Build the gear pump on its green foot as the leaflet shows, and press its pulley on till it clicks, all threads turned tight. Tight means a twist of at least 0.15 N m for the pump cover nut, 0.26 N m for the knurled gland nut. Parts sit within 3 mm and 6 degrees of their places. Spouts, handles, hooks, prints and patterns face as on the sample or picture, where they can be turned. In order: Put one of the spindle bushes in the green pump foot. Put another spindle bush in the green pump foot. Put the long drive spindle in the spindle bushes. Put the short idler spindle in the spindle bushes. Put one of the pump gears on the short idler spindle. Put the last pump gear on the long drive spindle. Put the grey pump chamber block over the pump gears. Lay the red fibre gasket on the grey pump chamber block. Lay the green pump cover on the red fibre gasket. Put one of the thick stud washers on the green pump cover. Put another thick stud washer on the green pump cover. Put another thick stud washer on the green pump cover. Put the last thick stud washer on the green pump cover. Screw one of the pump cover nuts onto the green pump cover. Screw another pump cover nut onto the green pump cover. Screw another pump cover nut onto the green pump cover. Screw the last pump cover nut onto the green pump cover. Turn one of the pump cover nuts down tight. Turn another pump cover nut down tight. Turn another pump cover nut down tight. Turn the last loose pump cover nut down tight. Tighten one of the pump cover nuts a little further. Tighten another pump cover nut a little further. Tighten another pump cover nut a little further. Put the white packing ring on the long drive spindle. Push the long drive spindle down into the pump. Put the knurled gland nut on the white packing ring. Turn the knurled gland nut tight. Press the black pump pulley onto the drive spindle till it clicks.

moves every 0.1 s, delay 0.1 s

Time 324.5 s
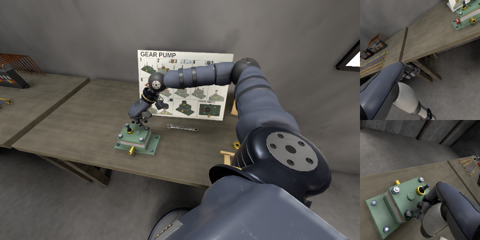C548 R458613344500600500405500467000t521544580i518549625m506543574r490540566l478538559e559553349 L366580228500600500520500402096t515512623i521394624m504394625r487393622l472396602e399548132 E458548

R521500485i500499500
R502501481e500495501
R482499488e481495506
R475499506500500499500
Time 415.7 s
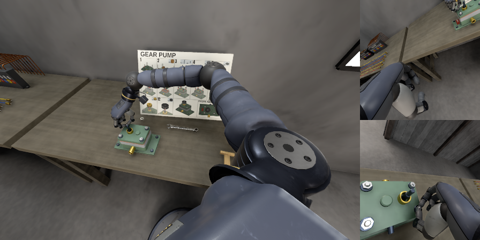C548 R434617346500600500420500441002t518534607i518557609m507544565r490540558l479540552e529556352 L365579228500600500520500402009t518470607i518436607m507457574r490460566l478461560e398549133 E458548

R501501500500515500500
R501501500500517500500m500501498r499501499l500501499e508488502
R501501500500516500500
R500501500500510500500
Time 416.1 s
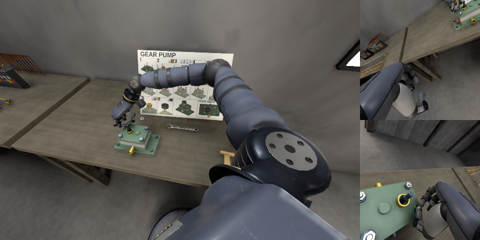C548 R434616346500600500408500460002t518534607i518557609m507545563r490541557l478541551e533551352 L365578228500600499520499402009t518470607i518436607m507457574r490460566l478461560e398550133 E458548

Rr500502499
hold
hold
R500501500500507500500
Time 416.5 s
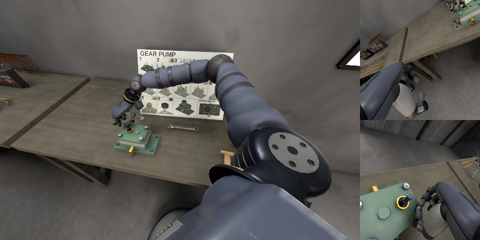C548 R434616346500600500406500465002t518534607i518557609m507545562r490543556l478541551e533551352 L365578228500600500520500402009t518470607i518436607m507457574r490460566l478461560e398549133 E458548

R501502500500514500500
R501502500500521499500
R501502500500525499500
R501502500500527500500
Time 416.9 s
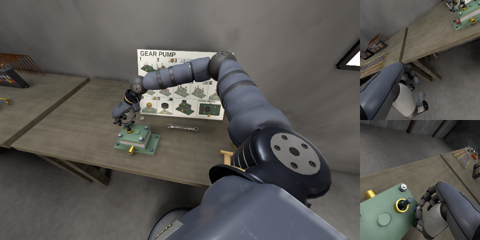C548 R435616347500600500401500488002t518534607i518557609m507545562r490543556l478541551e535545352 L365578228500600500520500402009t518470607i518436607m507457574r490460566l478461560e398549134 E458548

R501502500500526500500e496483498
R501502500500523500500
R500502500500518500500
R500501500500510500500
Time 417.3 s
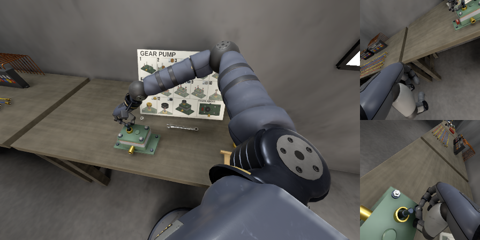C548 R435616347500600500403500524002t518534607i518557609m507545562r490543556l478541551e534541352 L365578228500600499520500402009t518470607i518436607m507457574r490460566l478461560e398549134 E458548

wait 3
Rt501513493i503487492
Rt501500500i500499500
Rt500498500i500501500
Rt500497500i500503500
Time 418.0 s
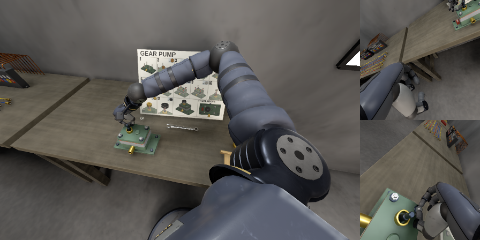C548 R435616347500600500404500529004t518533607i518558609m507545562r490543556l478541551e533541352 L365578228500600500520500402009t518470607i518435607m507457574r490460566l478461560e398549133 E458548

Rt500494501i499507500m500499502r500499502l500499502
R500501500t500497500m500499507r500498506l501499504
Ri500504499m500498507r500497507l501498505
Rt500501499i500501499m500499507r500497504l501499505
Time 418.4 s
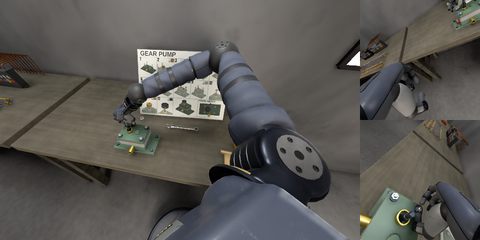C548 R435617346500600500404500529010t518529607i518564608m507543569r490540562l479539556e534541351 L365578228500600499520500402009t518470607i518436607m507457574r490460566l478461560e398549133 E458548

Rm500500505r500499503l500499504
Rr500500502l500500502
Rm500500502r500500502l500500502
Rr500500502
hold
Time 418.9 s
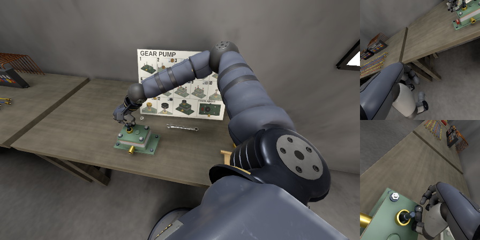C548 R435617346500600500404500529009t518530606i518564608m507543574r490540565l478539559e533541351 L365578228500600499520500402009t518470607i518436607m507457574r490460566l478461560e398549133 E458548

R500500500500494500500
R500500499500484500500
R500499500500476500500
R499499500500472500500
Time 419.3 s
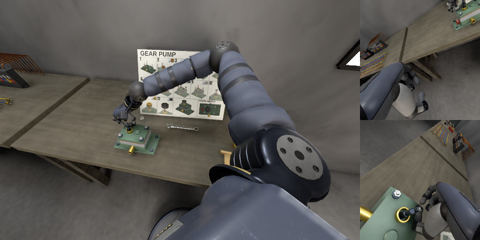C548 R435616346500600500400500508009t518530606i518564608m507543574r490540566l478539560e534541352 L365578228500600500520500402009t518470607i518436607m507457574r490460566l478461560e398549133 E458548

R499500500500470500500e502524502
R499501500500468500500e500538502 Le500500499
R500500499500463500500
R500499499500462500500
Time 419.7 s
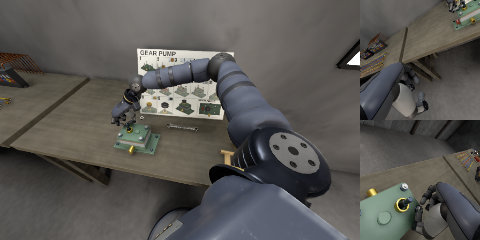C548 R435616346501600500408501461009t518530606i518564608m507543574r490540566l478539560e533553352 L365578228500600500520500402009t518470607i518436607m507457574r490460566l478461560e398550133 E458548

R499500498499466501500
R499500498500475501500
R500500499500487500500
hold
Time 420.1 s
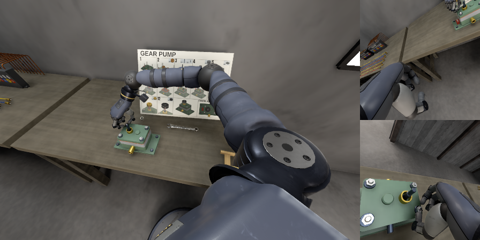C548 R435616346500600500428500430009t518530606i518565608m507543574r490540566l478539560e527558351 L365578228500600499520499402009t518470607i518436607m507457574r490460566l478461560e398550133 E458548

hold
hold
hold
hold
R500500501
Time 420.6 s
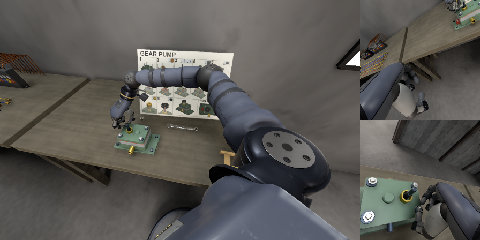C548 R434616346500600499428500430009t518530606i518565608m507543574r490540566l478539560e526558351 L365578228500600499520500402009t518470607i518436607m507457574r490460566l478461560e398550133 E458548

hold
hold
R500501500t500502500i500498500
R500501501501500500500t500505500i501495500
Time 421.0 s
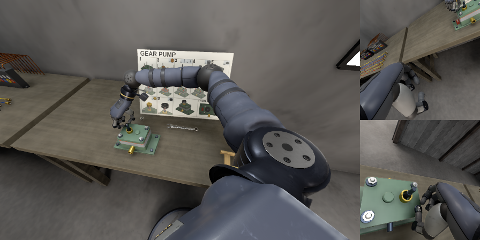C548 R434616346500600499428500430009t518530606i518564608m507543574r490540566l478539560e526558351 L365578228500600499520500402009t518470607i518436607m507457574r490460566l478461560e398550133 E458548

hold
R500500500i501495500
Rt500497500i500495500
Ri500495500
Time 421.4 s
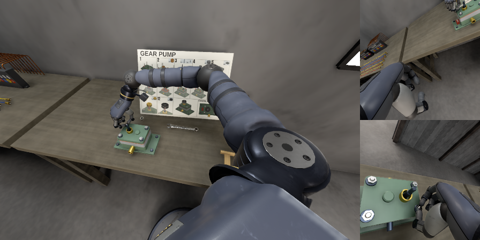C548 R434616346500600500428500430003t518532606i519558608m507543574r490540566l478539560e526558351 L365578228500600500520500402009t518470607i518435607m507457574r490460566l478461560e398550133 E458548

Rt500498500i500499500
Rt501510496i502492495m499500499r500501499l501500499
Rt500503500i501496500m499500500r500501500l501500500
Rt500501500i500498499
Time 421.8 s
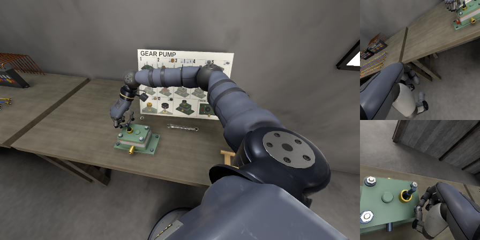C548 R434616346500600500428500430002t518533606i519557609m506543574r490541565l479539559e526558351 L365578228500600500520500402009t518470607i518436607m507457574r490460566l478461560e398550133 E458548

Rt501510495i502489493m500500499r500500499l500500499
Rt502521488i504480486m500500497r500500497l500500497
R501501501500501500500t503525484i502476481
R501501500500502500500i500477482m500500497r500500497l501500497
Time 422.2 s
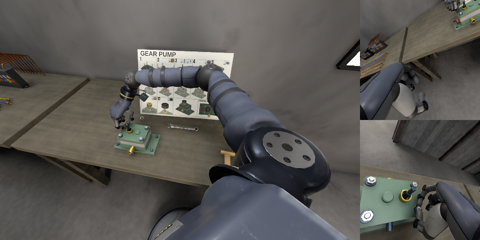C548 R434616346500600500428500431001t516534606i520557609m506543571r490541563l479539557e526558351 L365578228500600500520500402009t518470607i518436607m507457574r490460566l478461560e398550134 E458548

R500501502500504500500i504476481m501500497r500500497
R500502502500507500500m501500497l500500498
R499502503500511500500m500500497r500500497l500500498
R499502503500515500500e511493501
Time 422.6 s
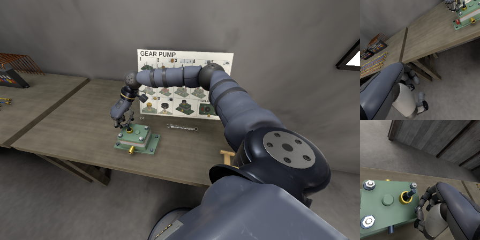C548 R434616346500600500421500438001t515534607i519557609m507543568r490540560l479539554e528557352 L365578228500600500520500402009t518470607i518436607m507457574r490460566l478461560e397550134 E458548

R500502503500517501500m500500497r500501497l500501498 Le500500500
R500502503500516501500
R500502503500510500500m500500497
Rt506524483m500501498r499501499l500501499
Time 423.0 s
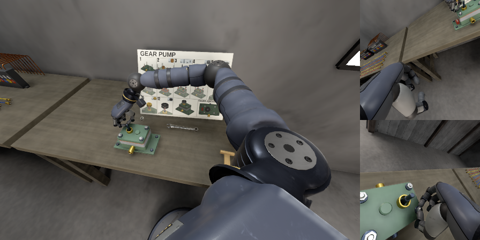C548 R434616346500600500411500455001t515534607i519557609m507544564r490541557l479540552e532555352 L365578228500600500520500402009t518470607i518436607m507457574r490460566l478461560e398550134 E458548

hold
hold
R499502503500509500500m500501499r500501499l500501499e503492501
R499502504500517500500 Le500500500
R500502504500520500500
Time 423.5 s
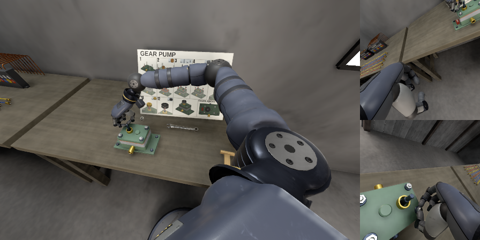C548 R434615346500600500407500463002t515534607i519557609m506545563r490542556l478542551e533551353 L365577228500600500520500402009t518470607i518436607m507457574r490460566l478461560e397549134 E458548

R500502504500519500500
R500502503500512500500
R500502503500505500500
hold
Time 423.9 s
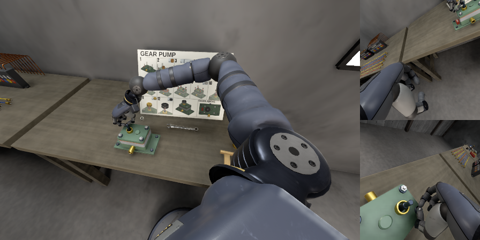C548 R435616346500600500401500483002t514534607i519557609m506545562r490543556l478542551e535548352 L365578228500600500520500402009t518470607i518436607m507457574r490460566l478461560e398550134 E458548

hold
R500502503500509500500
R500502503500517500500
R500502503500520500500
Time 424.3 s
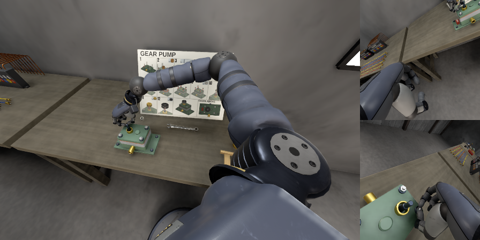C548 R435616346500600500400500491002t514534607i519557609m506545562r490543556l478542551e535547352 L365578228500600500520500402009t518470607i518436607m507457574r490460566l478461560e398550134 E458548

R500502503500519500500
R500502503500512500500
R500502503500505500500
hold
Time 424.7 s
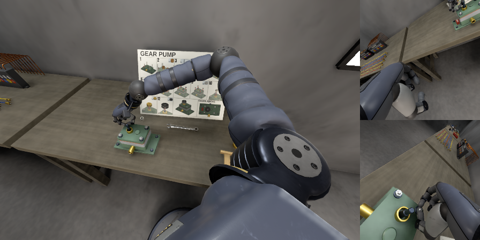C548 R435616346500600500401500512002t514534607i519557610m506545562r490543556l478542551e535545352 L365578228500600500520500402009t518470607i518436607m507457574r490460566l478461560e398550134 E458548

hold
R500502503500506500500
R501502503500510500500
R501502503500512500500
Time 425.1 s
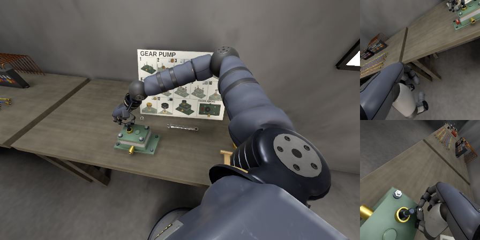C548 R435616346500600500401500516002t514534607i519557610m506545562r490543556l478542551e535545352 L365578228500600500520500402009t518470607i518436607m507457574r490460566l478461560e398550134 E458548

R501502503500512500500
R501502503500508500500
hold
hold
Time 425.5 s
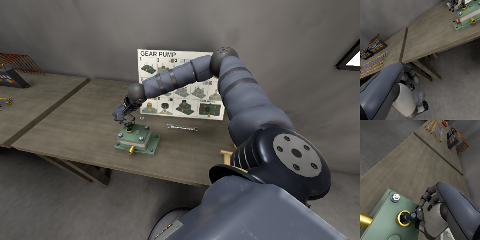C548 R435616346499600500404499528002t513534607i519557610m506545562r490543556l478542551e535545352 L365578228500600500520500402009t518470607i518436607m507457574r490460566l478461560e398550134 E458548

R500501501500500500500
hold
hold
hold
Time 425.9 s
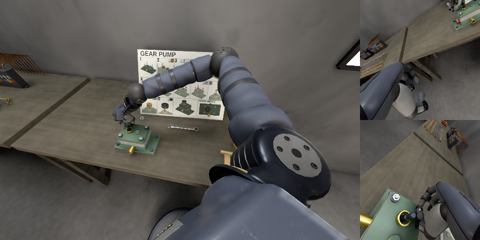C548 R435616346499600500404499528002t514534607i519557610m506545562r490543556l478542551e535545352 L365578228500600500520500402009t518470607i518436607m507457574r490460566l478461560e398550133 E458548

R500500500500500500500
Rt508525482
hold
hold
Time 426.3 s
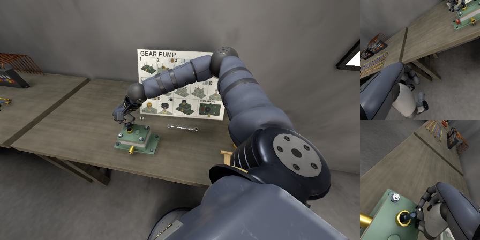C548 R435616346499600500404499527002t514534607i519557610m506545562r490543556l478542551e535545352 L365578228500600499520500402009t518470607i518436607m507457574r490460566l478461560e398550133 E458548

Rt506524484i505476481
Rt503512493i502487492
Rt500499500i500499500
Rt499498500i498502500
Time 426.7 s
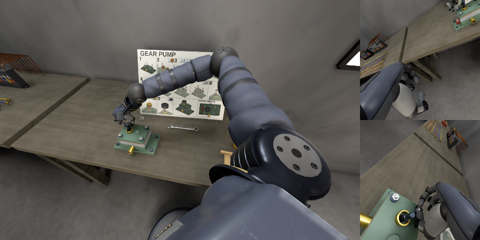C548 R435616346499600500404499528002t515534607i520557610m506545562r490543556l478542551e535545352 L365578228500600499520500402009t518470607i518436607m507457574r490460566l478461560e398550133 E458548

Rt499497500i497504500
Rt500496500i499505499
Rt501494500i499507499m500499503r500499502l500499502
Rt502497500i499505499m500498507r500499504l500499503
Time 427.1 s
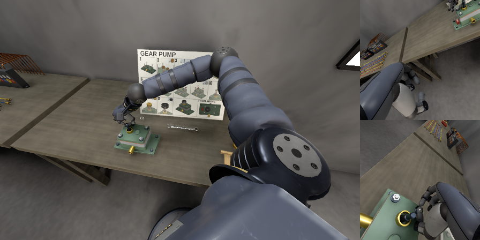C548 R435616346499600500404499528011t515528607i518564609m506544564r490542557l478541552e535545352 L365578228500600499520500402009t518470607i518436607m507457574r490460566l478461560e398550133 E458548

Rt503500499i500502499m500498508r500497505l501498506
Ri500500499m500499507r500499506l500499504
Rt501502500m500500505r500500504l500500502
Rr500501503l500500502
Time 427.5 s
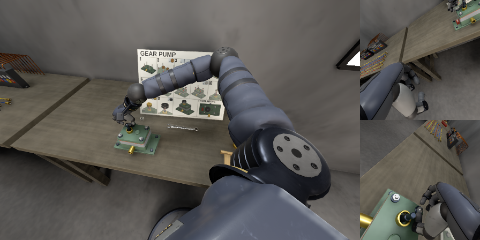C548 R435616346499600500404499528009t517529606i518565608m506543573r490541563l478540556e535545352 L365578228500600500520500402009t518470607i518436607m507457574r490460566l478461560e398550133 E458548

Rr500500502
hold
R500500501500495499500r500499501l500500501
R501501502500487499500l500500501
R500501502500478500500r500500501
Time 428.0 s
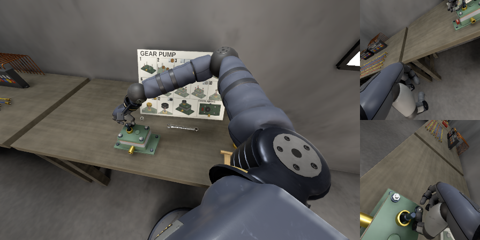C548 R435616346500600500402500519009t517530607i518565608m506543574r490540565l478540558e535545352 L365578228500600500520500402009t518470607i518436607m507457574r490460566l478461560e398550133 E458548

R500501501500472500500
R499500501500469500500l501499501e500519501
R499500500500467500500
R500501499500464500500t501500500
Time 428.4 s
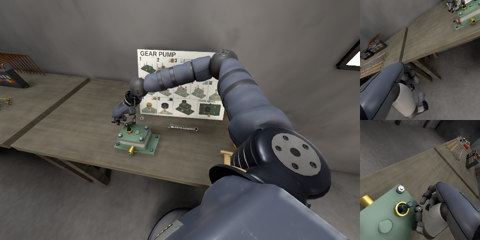C548 R435617346501600500402501481009t517530607i518565608m506543574r490540566l479539559e534551352 L365578228500600500520500402009t518470607i518436607m507457574r490460566l478461560e398550133 E458548

R499500499500462500500
R499500499500463500500
R499500499500468501500
R500500499500475501500
